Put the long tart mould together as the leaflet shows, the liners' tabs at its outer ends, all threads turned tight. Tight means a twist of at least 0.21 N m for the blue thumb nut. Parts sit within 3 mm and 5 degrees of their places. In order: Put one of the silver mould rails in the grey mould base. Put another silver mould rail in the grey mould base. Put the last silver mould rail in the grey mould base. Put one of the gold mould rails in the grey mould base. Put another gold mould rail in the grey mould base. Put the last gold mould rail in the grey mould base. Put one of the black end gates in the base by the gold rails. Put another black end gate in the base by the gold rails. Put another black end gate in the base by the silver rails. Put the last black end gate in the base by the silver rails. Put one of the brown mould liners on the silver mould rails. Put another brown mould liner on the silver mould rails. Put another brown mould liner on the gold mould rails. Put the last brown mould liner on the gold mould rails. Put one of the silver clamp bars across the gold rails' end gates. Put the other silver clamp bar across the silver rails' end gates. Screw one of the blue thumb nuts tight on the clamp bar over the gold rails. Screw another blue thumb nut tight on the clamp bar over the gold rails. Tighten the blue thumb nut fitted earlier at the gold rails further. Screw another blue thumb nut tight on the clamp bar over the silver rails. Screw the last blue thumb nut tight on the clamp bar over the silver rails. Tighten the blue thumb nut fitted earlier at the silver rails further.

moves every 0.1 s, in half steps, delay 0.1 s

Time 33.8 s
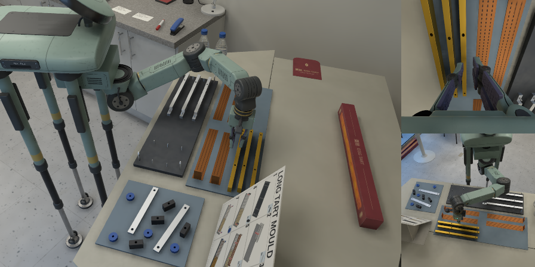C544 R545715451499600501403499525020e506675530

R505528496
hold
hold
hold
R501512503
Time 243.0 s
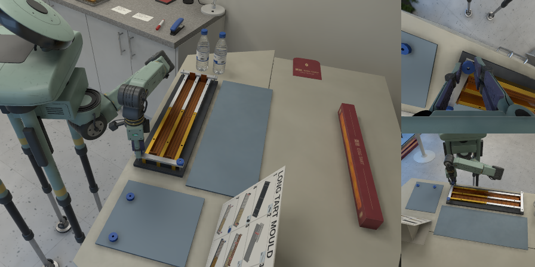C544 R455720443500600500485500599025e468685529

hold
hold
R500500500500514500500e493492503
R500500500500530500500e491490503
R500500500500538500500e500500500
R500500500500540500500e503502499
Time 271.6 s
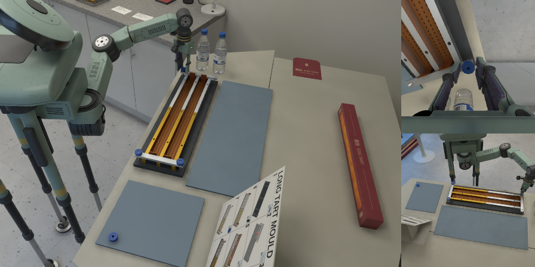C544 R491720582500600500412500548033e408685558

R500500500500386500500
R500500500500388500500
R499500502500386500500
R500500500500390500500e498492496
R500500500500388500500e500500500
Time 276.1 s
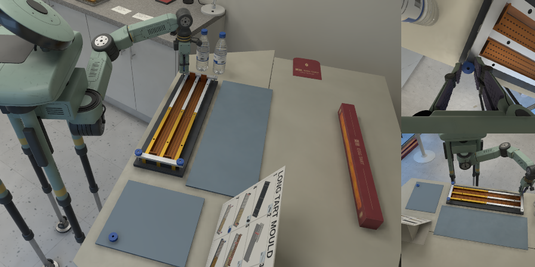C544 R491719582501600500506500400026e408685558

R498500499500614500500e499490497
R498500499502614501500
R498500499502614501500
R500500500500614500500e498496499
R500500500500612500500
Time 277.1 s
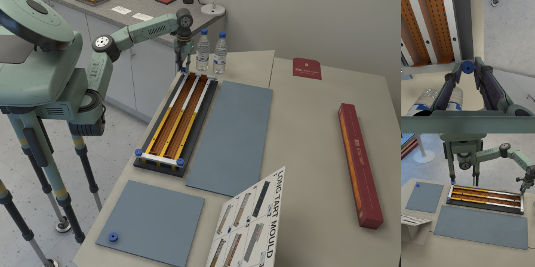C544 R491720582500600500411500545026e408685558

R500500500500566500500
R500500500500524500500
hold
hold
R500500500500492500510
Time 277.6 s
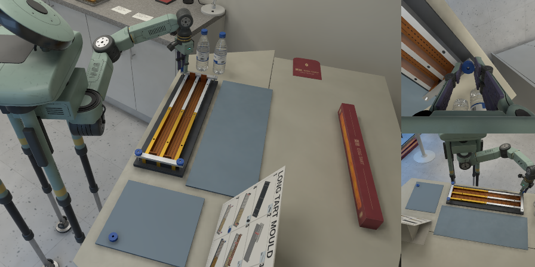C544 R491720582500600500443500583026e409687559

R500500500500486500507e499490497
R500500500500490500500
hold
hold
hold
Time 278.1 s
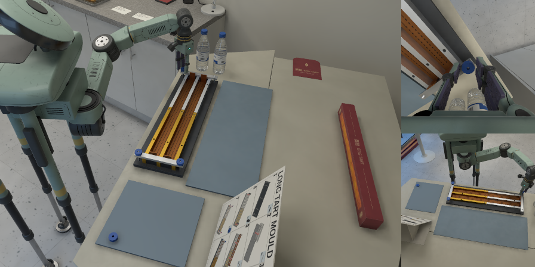C544 R491720582500600500438500579033e408685558

hold
R499480497
R497462491500498500505
R491462463500496500500
R485476432500494500500
R481488403500492500500
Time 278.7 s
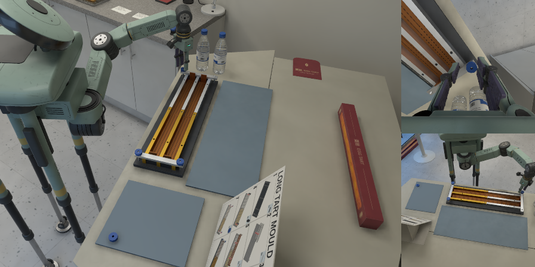C544 R490713577500600500437500577038e408682557

R475496387500490500500
R474500378497488501500
R474500374497488501500e470482492
R475500372497488501500
R472500370497488501500e492490494
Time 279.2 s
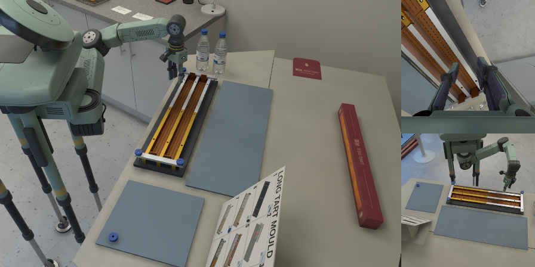C544 R483712546500600501430500571038e398679556

R474502371497490501500e504500501
R472502373497490501500e516500501
R474500371497488501500e527496499
R474500371497488501500e542498499
R475500369497488501500e558500500
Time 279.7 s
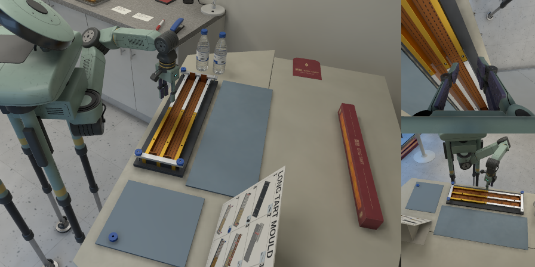C544 R476712512501600501422500563038e399676555

R474500371497488501500e576502498
R474500371497488501500e592502492
R472500373497490501500e597492481
R474500371496490502500e596474466
R474500371498488503500e603470454
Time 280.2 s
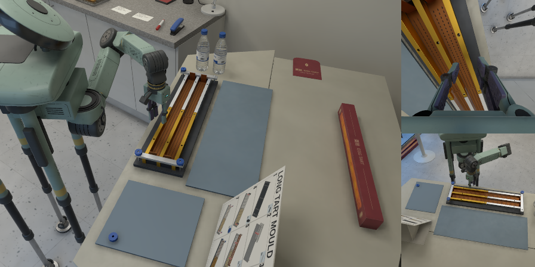C544 R469712478501600501416500555038e420675552

R472500373497488501500e623486443
R473500368498490499500e645502429
R475500372497490501500e645508410
R475500369497488501500e633502392
R474500371497488501500e621504379
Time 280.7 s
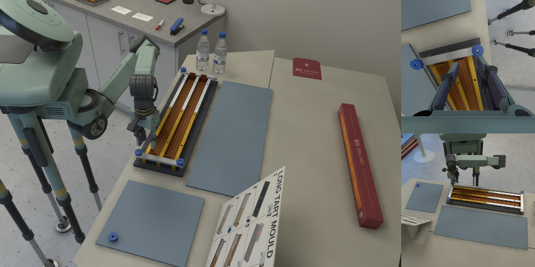C544 R462712444500600501411500546038e453670534

R472500373497488501500e611512365
R472500370497488501500e595514352
R473500368497488501500e568504353
R474500371498490499500e547502355
R474500371498490499500e535508355
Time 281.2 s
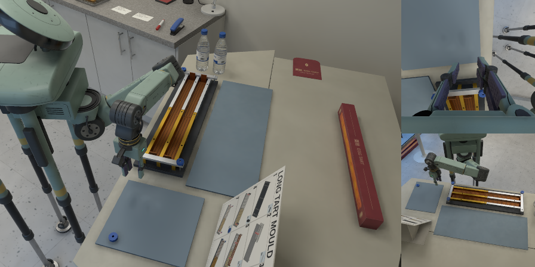C544 R455712410500600501407500536038e479671498

R473500368497488501500e521510355
R474500371497488501500e503502367
R476502382497490498500e496512374
R477506391497490498500e491516385
R482524408497492501500
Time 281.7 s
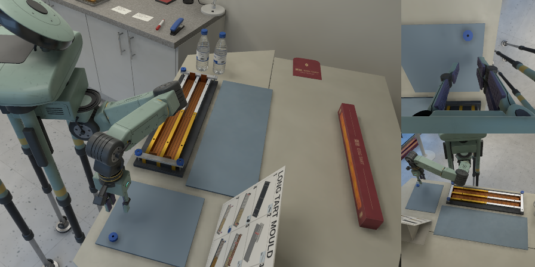C544 R448712378500600501404500527038e483672461

R489544434497494501500
R495552465
R498550489
R501532498
hold
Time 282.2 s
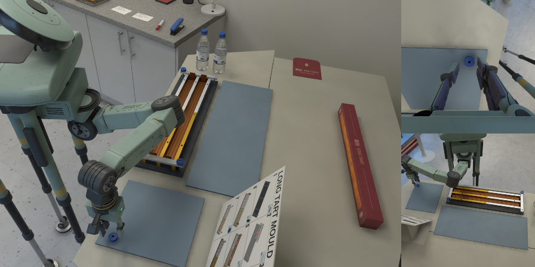C544 R446723366500600500403500523038e482677447

hold
hold
R497510501500504500500
R494520501500508500500
R496528499
R498528499
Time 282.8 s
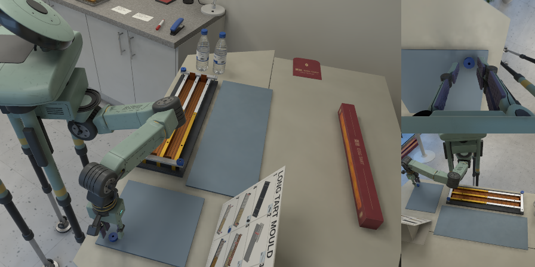C544 R446726366500600500403500526038e483679447

R499524502500502500500
R500518500
hold
R500502500
R499500502500500500462
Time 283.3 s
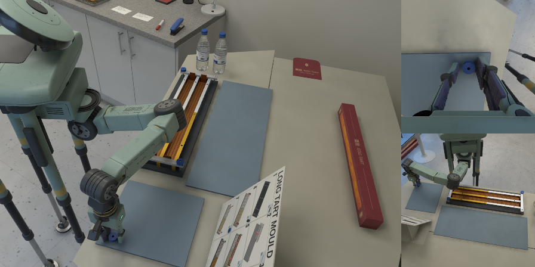C544 R445731366500600500404500527038e484681447

hold
R500500500
hold
hold
hold
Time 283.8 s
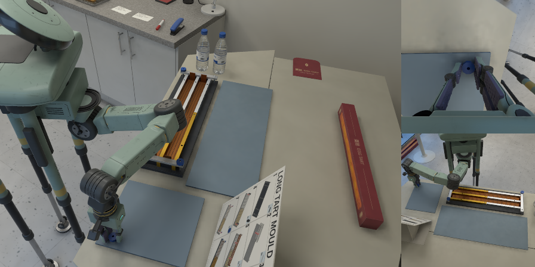C544 R445731366500600500404500527026e484681447

hold
hold
hold
hold
R500478500
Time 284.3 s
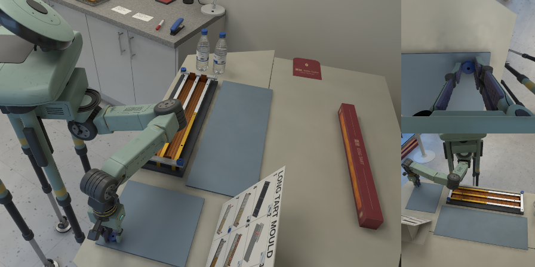C544 R445731366500600500404500527026e484681447

R500452500
R502428504500496500500
R504418512500492500500
R516434537500474500500
R529456568501454498500
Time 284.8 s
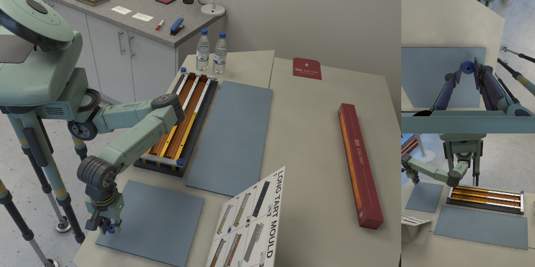C544 R446717367500600499403500525025e482675448

R542480596502436501500e518500594
R546494611502426501500e523518609
R552500620502418501500e509508629
R551500621502416501500
R551500621502416501500
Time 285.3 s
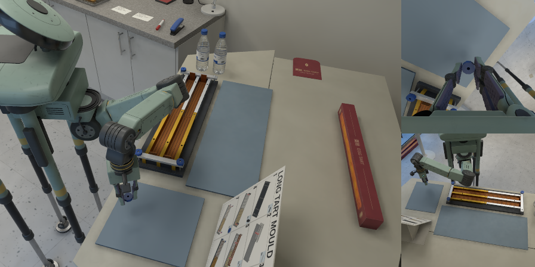C544 R456711392500600499406500466025e484673476

R553502622502416501500
R553502622502418501500
R551500621502418501500e440502624
R550500623502416501500e431504617
R551502621502416501500e422504609
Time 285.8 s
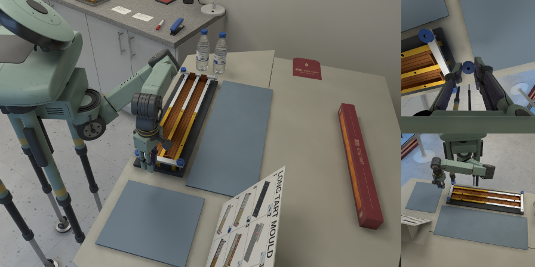C544 R470711425500600499456499410025e473672513

R551502624502416501500e415504597
R551500621503418499500e412502583
R551500624503416499500e410500572
R551500621502416501500
R554500623502416501500
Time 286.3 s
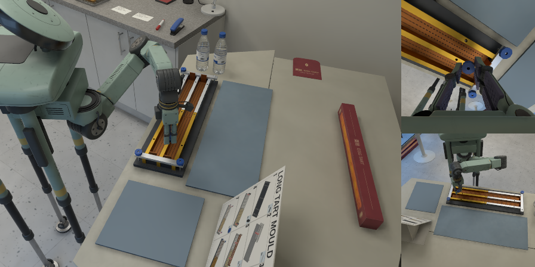C544 R483711457500600499532499405025e450673539

R554500623503416499500
R551500621501418498500
R551500621501418498500e446494519
R553500622503418499500e470514519
R556502625503414499500e484520516
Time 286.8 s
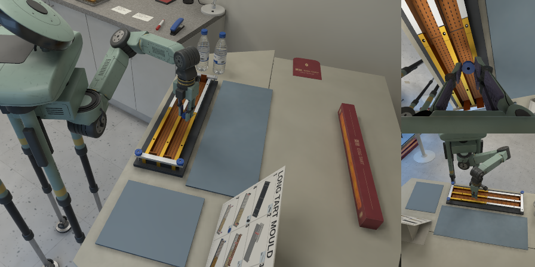C544 R497711490500600499589500454025e431672548

R554502621501416498500e484508509
R553500625503416499500e488492499
R553500622503418499500
R554502623503414499500
R554502621501416498500
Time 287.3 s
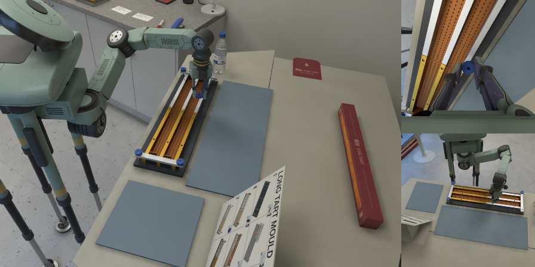C544 R511711523499600499595501530025e428673550

R554500621501418498500
R553500622503418499500
R553500618503418499500
R550500611504424498500
R544504595504436498500
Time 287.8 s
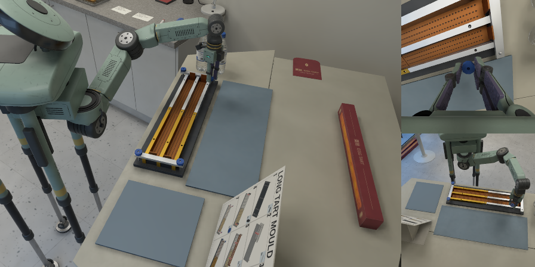C544 R524711556499600498547502588025e438673545

R532510570504452498500
R521514543503468499500
R511510519503486499500
R506506506
hold
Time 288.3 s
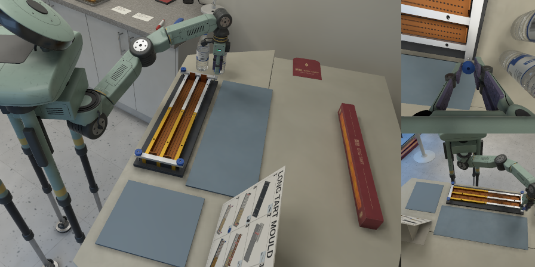C544 R531713572500600499509501600025e450677541

R501500498500500500500
hold
R498502499
R496506499
R493508500
R494506498
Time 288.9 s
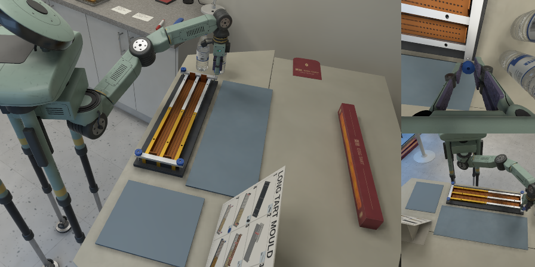C544 R531714572500600500509500600025e450677541

R493506500
R493508500
R496510499
R498510499
R500510500
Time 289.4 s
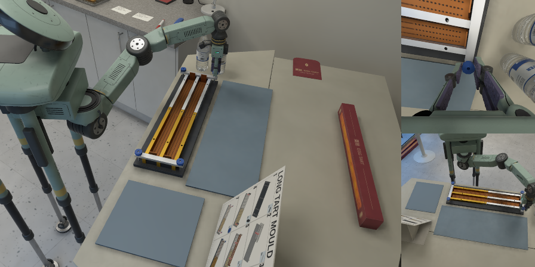C544 R529716572500600500509500600025e446677543

R500512500
R500512500
R500512500
R502508501
hold
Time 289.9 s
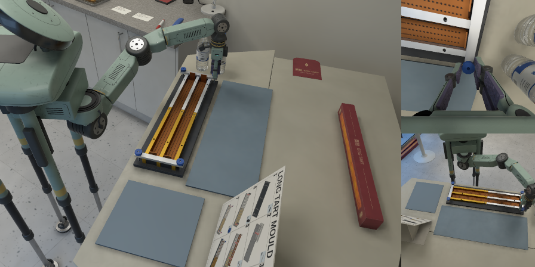C544 R529719572500600500509500600026e446678544

hold
R500500500500500500500
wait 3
R502502501500544500505
R503504499500588500500
R503504499498606499500
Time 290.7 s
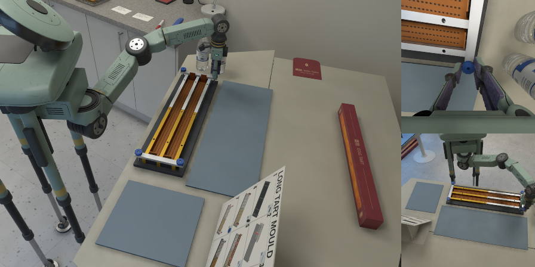C544 R529719572500600500522500598026e446679544

R503504499498610499500
R503504499500608500500
R503504499500608500500
R503504499500610500500
R501504498500608500500
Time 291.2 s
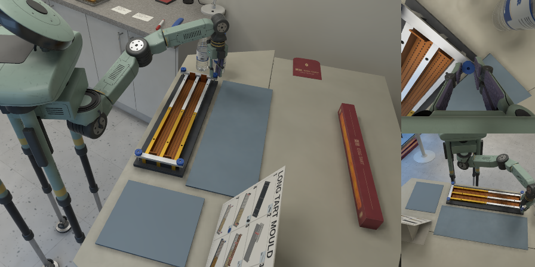C544 R529719572500600500593500536026e446681545

R501504498500608500500
R501504498500610500500
R502504497500608500500
R502504497500608500500
R502504497499610502500
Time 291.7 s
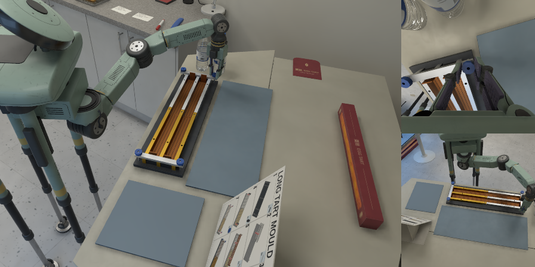C544 R529719572500600500581500442026e446683546

R501504498499610502500
R501504498500608500500
R501504498500610500500
R501504498500608500500
R499504497500608500500
